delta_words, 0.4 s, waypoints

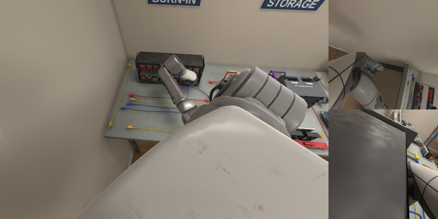R 167 695 639, 4 98 20, 99 -1 -12, 3, tips 16 37 134, 17 63 136, 7 48 67, -11 46 60. L -267 701 -125, 40 -16 90, 56 -74 -38, 104, tips 9 10 133, 25 -112 135, 6 -113 135, -11 -113 131. Base. Head -47 59. Camera 751, 0 85 52, 100 0 0

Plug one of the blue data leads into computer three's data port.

R down 1 near 1 tipaway 0 open 2t500499500i500501500m500500500r500500500 L away 2 tipaway 0m500500500 B500500500
